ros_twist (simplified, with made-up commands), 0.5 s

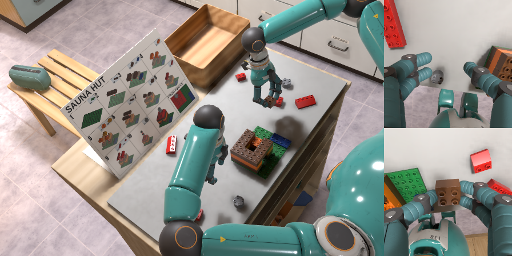R 472 -140 962, -24 -1 -97, -8 -100 3, 26, tips 0 -21 145, 12 21 146, -12 22 146. L 450 175 977, 0 1 -100, 15 -99 -1, 43, tips 0 30 146, 12 -29 146, -12 -30 147. Base. Camera 46 583 1951, 45 -40 -80, -77 -63 -13

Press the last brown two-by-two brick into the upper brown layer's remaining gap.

right_twist: {linear: {x: -0.072, y: 0.232, z: 0.024}, angular: {x: 0.00, y: 0.09, z: 0.15}}
right_gripper: {position: 0.011}
right_thumb: {thumb_x: 0.000, thumb_y: 0.000, thumb_z: 0.000}
right_index: {index_x: 0.000, index_y: 0.000, index_z: 0.000}
right_middle: {middle_x: 0.000, middle_y: 0.000, middle_z: 0.000}
left_twist: {linear: {x: 0.044, y: 0.213, z: -0.084}, angular: {x: -0.02, y: 0.00, z: 0.24}}
left_gripper: {position: 0.043}
left_thumb: {thumb_x: 0.000, thumb_y: 0.000, thumb_z: 0.000}
left_index: {index_x: 0.000, index_y: 0.000, index_z: 0.000}
left_middle: {middle_x: 0.000, middle_y: 0.000, middle_z: 0.000}
cmd_vel: {linear: {x: 0.000, y: 0.000}, angular: {z: 0.000}}
